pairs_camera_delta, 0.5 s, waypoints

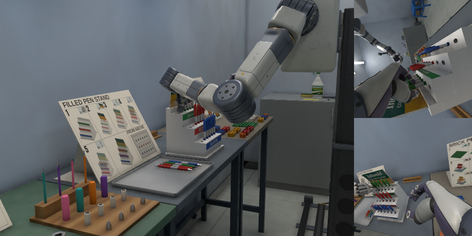R 267 -142 1665, -38 69 -62, -85 0 52, 30, tips 15 24 124, 24 69 126, 7 69 125, -10 40 66, -22 39 60. L 23 -62 1441, -31 35 88, -93 10 -36, 8, tips 15 -31 125, 15 -63 126, 7 -43 73, -10 -40 65, -22 -40 58. Base. Camera 1221, -1 -99 -17

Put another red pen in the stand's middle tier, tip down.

R: position x=+0 y=+0 z=+0 grip=+1 thumb thumb_x=+0 thumb_y=-1 thumb_z=+1 middle middle_x=+0 middle_y=+0 middle_z=+0 ring ring_x=+0 ring_y=+0 ring_z=+0 little little_x=+0 little_y=+0 little_z=+0 | L: position x=-2 y=+15 z=-52 rotation rx=+0.1 ry=-7.5 rz=-3.1 grip=-1 thumb thumb_x=+0 thumb_y=+0 thumb_z=+0 index index_x=+0 index_y=+1 index_z=+0 middle middle_x=+0 middle_y=+0 middle_z=+1 ring ring_x=+0 ring_y=+0 ring_z=+0 little little_x=+1 little_y=+1 little_z=+1 | base forward=+0 left=+0 turn_left=+0.0
